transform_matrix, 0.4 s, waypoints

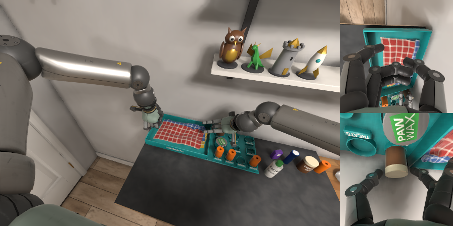R 692 -82 75, 55 20 -81, -34 94 0, 57, tips 0 -38 145, 23 100 132, 0 36 146, -23 102 130. L 578 242 116, 31 0 -95, 95 -1 31, 0, tips 0 22 137, 23 -32 146, 0 20 110, -23 20 110. Base. Camera 135 26 651, 69 22 -69, 31 -95 0
right matrix: -0.759 -0.341 0.554 0.692 -0.274 0.940 0.204 -0.082 -0.591 0.003 -0.807 0.075; gripper: 0.057; thumb: 0.000 -0.038 0.145; index: 0.023 0.100 0.132; middle: 0.000 0.036 0.146; ring: -0.023 0.102 0.130
left matrix: 0.006 0.950 0.311 0.578 1.000 -0.005 -0.003 0.242 -0.002 0.311 -0.950 0.116; gripper: 0.000; thumb: 0.000 0.022 0.137; index: 0.023 -0.032 0.146; middle: 0.000 0.020 0.110; ring: -0.023 0.020 0.110
base: 0.000 0.000 0.000

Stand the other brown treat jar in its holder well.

right matrix: -0.753 -0.346 0.560 0.692 -0.276 0.938 0.209 -0.082 -0.597 0.003 -0.802 0.083; gripper: 0.062; thumb: 0.000 -0.041 0.145; index: 0.023 0.102 0.130; middle: 0.000 0.039 0.146; ring: -0.023 0.103 0.129
left matrix: 0.006 0.950 0.311 0.578 1.000 -0.005 -0.004 0.242 -0.002 0.311 -0.950 0.116; thumb: 0.000 0.023 0.137; index: 0.023 -0.033 0.146; ring: -0.023 0.020 0.111
